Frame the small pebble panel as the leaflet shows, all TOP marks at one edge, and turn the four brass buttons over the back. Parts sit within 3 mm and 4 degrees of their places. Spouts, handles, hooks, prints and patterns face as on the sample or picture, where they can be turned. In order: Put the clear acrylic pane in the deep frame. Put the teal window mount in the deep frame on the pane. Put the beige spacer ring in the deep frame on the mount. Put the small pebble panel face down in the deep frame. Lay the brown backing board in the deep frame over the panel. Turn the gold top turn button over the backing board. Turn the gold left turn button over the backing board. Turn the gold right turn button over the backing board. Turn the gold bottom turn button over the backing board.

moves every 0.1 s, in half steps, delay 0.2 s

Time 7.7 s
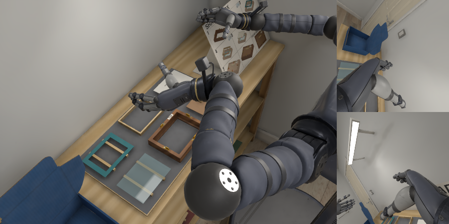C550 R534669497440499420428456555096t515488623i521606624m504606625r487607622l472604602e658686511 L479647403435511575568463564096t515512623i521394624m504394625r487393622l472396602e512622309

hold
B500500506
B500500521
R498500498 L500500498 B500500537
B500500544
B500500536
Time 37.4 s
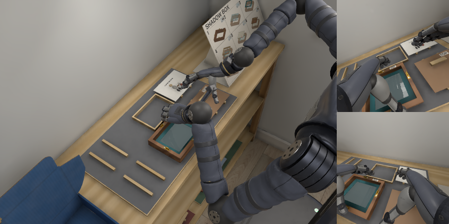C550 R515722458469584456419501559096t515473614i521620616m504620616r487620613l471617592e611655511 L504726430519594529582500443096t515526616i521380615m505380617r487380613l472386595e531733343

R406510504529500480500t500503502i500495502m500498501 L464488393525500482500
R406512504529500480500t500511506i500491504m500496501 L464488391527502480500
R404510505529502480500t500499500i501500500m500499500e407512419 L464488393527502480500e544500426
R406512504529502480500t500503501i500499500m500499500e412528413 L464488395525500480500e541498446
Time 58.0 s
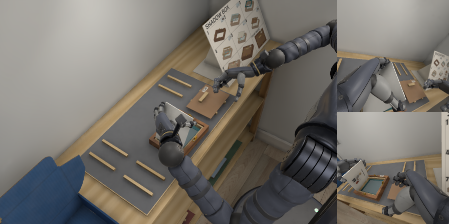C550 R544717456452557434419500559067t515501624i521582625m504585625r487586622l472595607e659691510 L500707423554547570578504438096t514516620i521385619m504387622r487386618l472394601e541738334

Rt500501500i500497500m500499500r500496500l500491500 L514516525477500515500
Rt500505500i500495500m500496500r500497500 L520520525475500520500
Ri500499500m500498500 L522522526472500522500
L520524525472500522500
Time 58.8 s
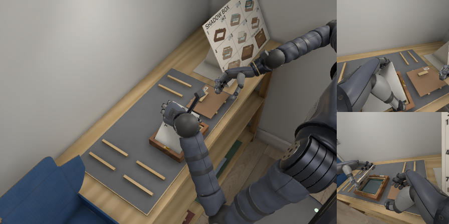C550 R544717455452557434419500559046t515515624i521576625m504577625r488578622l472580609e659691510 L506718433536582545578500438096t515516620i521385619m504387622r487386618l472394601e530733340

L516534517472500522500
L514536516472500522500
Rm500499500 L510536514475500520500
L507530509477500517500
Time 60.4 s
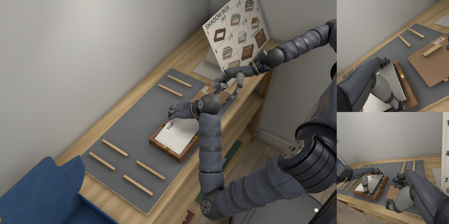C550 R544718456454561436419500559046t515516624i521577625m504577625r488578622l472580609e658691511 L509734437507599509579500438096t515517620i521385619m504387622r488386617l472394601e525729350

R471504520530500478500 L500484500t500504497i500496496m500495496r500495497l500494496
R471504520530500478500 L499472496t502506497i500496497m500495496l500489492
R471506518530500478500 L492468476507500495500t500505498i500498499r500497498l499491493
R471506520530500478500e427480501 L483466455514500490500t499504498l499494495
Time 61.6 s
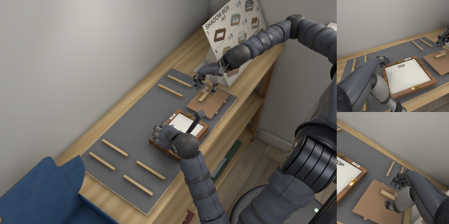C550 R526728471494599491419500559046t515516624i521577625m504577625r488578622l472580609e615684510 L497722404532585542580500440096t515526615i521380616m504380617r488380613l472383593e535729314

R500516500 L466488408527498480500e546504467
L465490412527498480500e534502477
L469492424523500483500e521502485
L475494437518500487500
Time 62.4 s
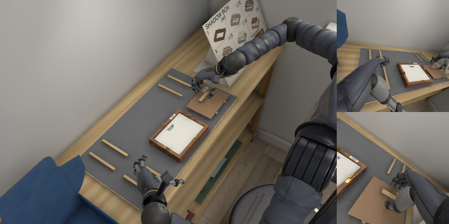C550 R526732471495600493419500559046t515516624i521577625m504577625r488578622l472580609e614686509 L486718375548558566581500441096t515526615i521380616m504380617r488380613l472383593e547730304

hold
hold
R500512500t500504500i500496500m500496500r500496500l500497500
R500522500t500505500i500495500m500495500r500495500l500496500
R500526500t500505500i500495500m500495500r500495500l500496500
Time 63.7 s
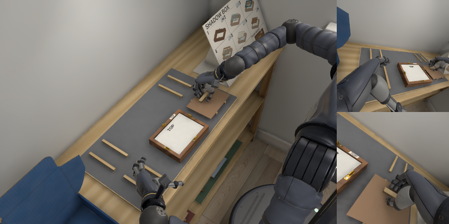C550 R526737471495600493419500559023t515526624i521564625m504564625r488565622l472568609e614688509 L485717374548557566581500441096t515526615i521380616m504380617r488380613l472383593e547730304

Rt500505500i500495500m500495500r500495500l500494500 Lt560443496i503484489m500482496r498490496l497498498
Rt500505500i500495500m500495500r500495500l500494500 Lt558415477i505481485m500474490r497485492l494499499
Rt500501500i500495500m500495500r500495500l500494500 Lt522405459i504486488m500478488r495480486l491497496
Rt500503499i500498499m500499499r500494500l501494500 Lt485422461i503491491m500487491r497485489l491494493
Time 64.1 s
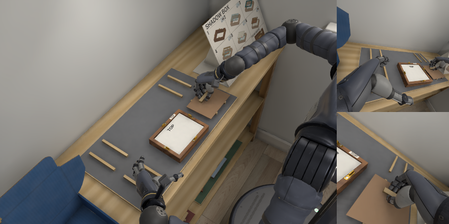C550 R526737471495600493419500559012t515531625i521559626m504559626r488559622l472561609e614688509 L485717373548557566581500441096t563491618i523369609m504367615r487373611l470383592e547730304

Rt500506498 Lt478457478r498495496l494496496
Rr500498499 Lt487486494i499503503r499500500
Rr500498499 Lt493505506i493526521m500519514r500513510l499500500
Ri500497499 Lt488520513i490558530m500573518r503555519l502523514
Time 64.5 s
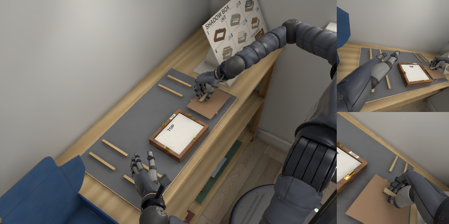C550 R526737471495600493419500559011t515531625i521558625m504557625r487555622l473554610e614688509 L485717374548557566581500441034t565402576i527357598m504349604r483358600l461379588e547730304

Rm500499500r500499500 Lt477534511i492583522m501601485r506593494l511564510
Lt467543499i497570507m502583456r507585461l516578480
Lt471536494i501543497m502537454r508546448l513556458
Rt499505499 Lt482522494i501514497r504511471l507520464
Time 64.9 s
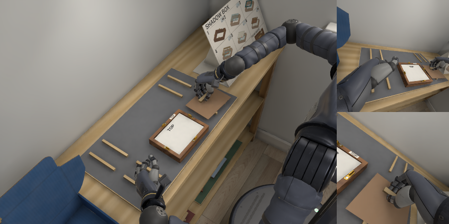C550 R526737471495600493419500559011t516532624i521558625m504557625r487555622l473554609e614688509 L485717374548557566581500441000t547425590i516425629m505438611r483435612l468424605e547730304

Lt492507496i500503499m501501493r500502492l503502486
Lt497502497i500502499r500500496l501500495
R500498500t500510497i499495498m500498499r501498499 Lt498501498m500500499l501500496
R500486500t500518494i499491497m500496498r501497499 Li500500501
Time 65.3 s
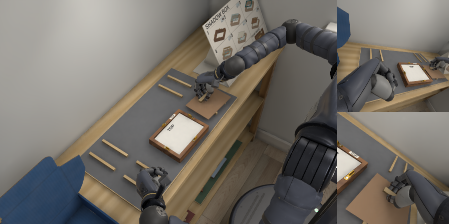C550 R526737471495600493419500559011t516532625i521558625m504557625r487555622l473554609e614688509 L485717373548557566581500441000t524454584i517450625m506456576r491460570l477462563e547730304

R498472498t501522492i499488496m500495498r501496498 Lt498501498i500502500
R497454495 Li500501500
R490446484502500500500m501495498 Lt499501499
R472456461504502499500r500498499
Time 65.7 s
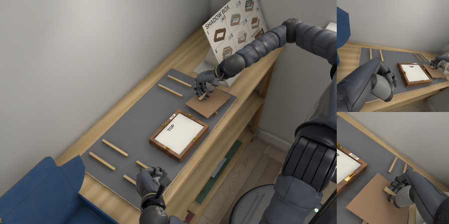C550 R525733471495600493419500559009t516534624i521558625m504557625r488554622l473554609e613686509 L485717374548557566581500441000t522455581i517452625m506456575r491459566l478462560e547730304

R453472436506502499500i499487495e417486463
R443486422506502499500e407490449
R440492418506504499500e405494436
R442496418508504499500
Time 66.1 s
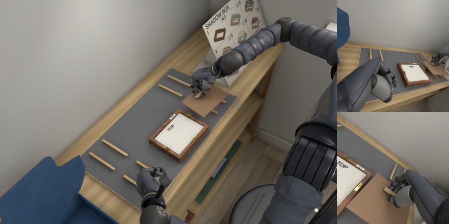C550 R518725461495600496420499560009t516534624i521558626m505557625r487554622l473554609e598683502 L485717374548557566581500441000t521456580i517452624m506456575r491459566l478462560e547730304

R442496418508502499500
R444496420506502499500
R447496425506502499500e435490423
R455500438504502499500e450490433
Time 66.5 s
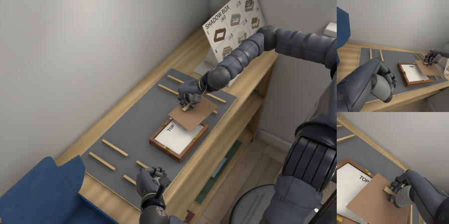C550 R505724444496600501421496561009t516534624i521558625m505557625r487554622l473554609e579682486 L485717374548557566581500441000t521456580i517452624m506456575r491459566l478462560e547730304

R465506452502502500500e464496446
R475508468t499520493m500495498
R483508479
hold
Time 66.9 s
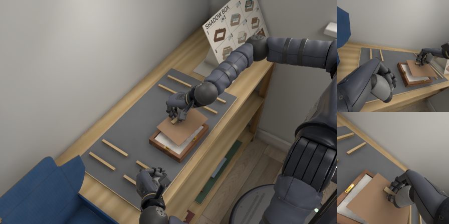C550 R497725432498600504422496562009t516534624i521558625m505557625r487554622l473554609e572681475 L485718373548557566581500441000t521456580i517452624m506456575r491459566l478462560e547730304

hold
R502498500
hold
R500500500500498500500
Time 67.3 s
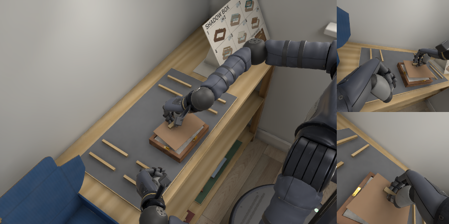C550 R495726429497600504422495562009t516534624i521558625m504557625r487554622l473554609e570681472 L485717373548557566581500441000t521456580i517452624m506456575r491459566l478462560e547730304

R498506500500490500500
R498510500500484500500
R500516500498484502500
R500518498498486502500
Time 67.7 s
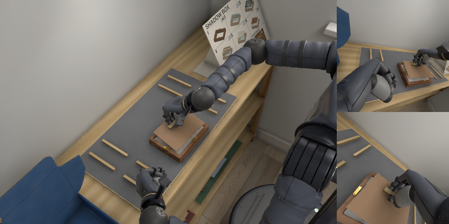C550 R494727429497600504419495559009t516534624i521558625m504557625r487554622l473554609e571682473 L485717373548557566581500441000t521456580i517452624m506456575r491459566l478462560e547730304

R501516496498492502500
R501512496495498503500
R502512498491500503500
R502512500490500502500
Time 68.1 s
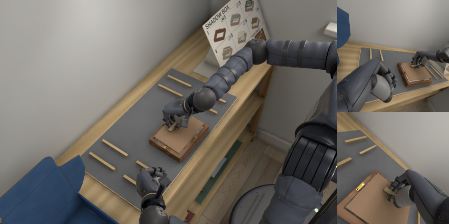C550 R494731428495600501415495552009t516534624i521558625m504557625r487554622l473554609e573684475 L485717373548557566581500441000t521456580i517452624m506456575r491459566l478462560e547730304

R501512504488500502500
R499512504488500500500
hold
R500502500
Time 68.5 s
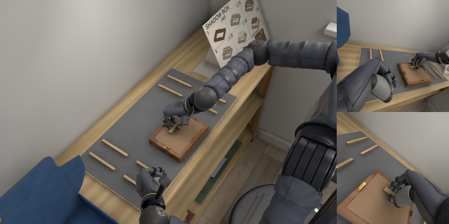C550 R494733429494600493415498552009t516534624i521558625m504557625r487555622l473554609e575688477 L485717374548557566581500441000t521456580i517452624m506456575r491459566l478462560e547730304

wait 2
Rt499514495i500491497m500496498
Rt500504499i500497499m500499499r500499500
Rt500499500i500501500m500501500r500501500l500501500
Rt500498500i500502500m500503500r500503500l500503500
Rt500497500i500504500m500504500r500504500l500504500
Rt500496500i500505500m500505500r500506500l500506500
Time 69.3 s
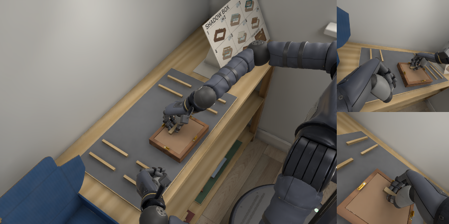C550 R494734429494600492415499552012t516532624i521560626m504558625r487556622l473555609e575688478 L485717373548557566581500441000t521456580i517452624m506456575r491459566l478462560e547730304

Rt500495500i500506500m500507500r500508500l499511500
Rt499497500r500508500
Rl500507500
Rl500503500
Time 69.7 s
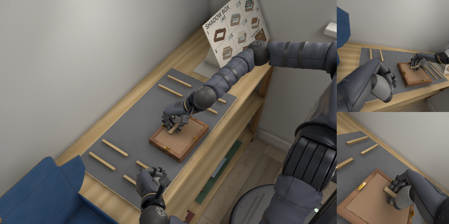C550 R494734428494600492415499552023t516527624i521566626m504565625r487564622l472565610e575688478 L485717373548557566581500441000t521456580i517452624m506456575r491459566l478462560e547730304

R500496500
R502486500t500501500
R504476501497500504500
R514474502494500513500e518494529
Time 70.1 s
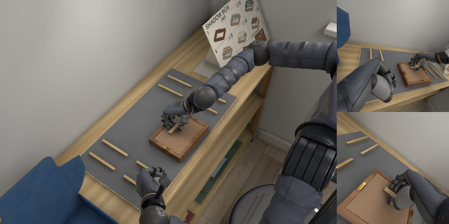C550 R494732428494600492415499552025t515527624i521566626m504566625r487567622l472568609e575687478 L485717373548557566581500441000t521456580i517452624m506456575r491459566l478462560e547730304

R528476504488502524500
R536484506485502530500
R536492506485502532500
R536496506485502532500
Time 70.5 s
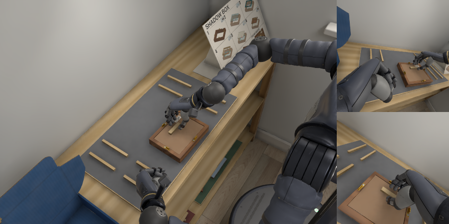C550 R499727429478596485416489553024t515527624i521566626m504566625r487567622l472568609e582689485 L485717373548557566581500441000t521456580i517452624m506456575r491459566l478462560e547730304

R536496504485502532500
R536496502485502530500
R534496503487502528500e551534520
R526498502488502524500e542526515
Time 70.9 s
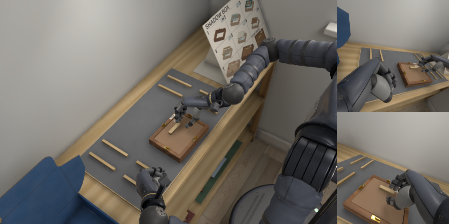C550 R506726429456586475421476557024t515527624i521566626m504566625r487567622l472568609e594698493 L485717373548557566581500441000t521456580i517452624m506456575r491459566l478462560e547730304

R518500501491502517500
hold
R502500500500500502500
R500500500500500502500
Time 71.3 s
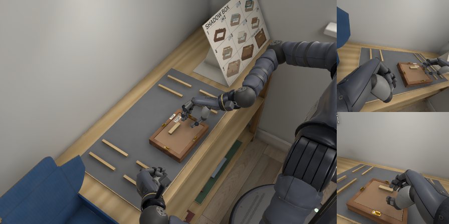C550 R509725429445578471426469559024t515527624i521566626m504566625r487567622l472568609e601702495 L485717374548557566581500441000t521456580i517452624m506456575r491459566l478462560e547730304

hold
hold
Rt501500500i500501500
Rt518505500i501510501m500507503r500502500
Rt541525491i503541496m499528505r499517503l499506500
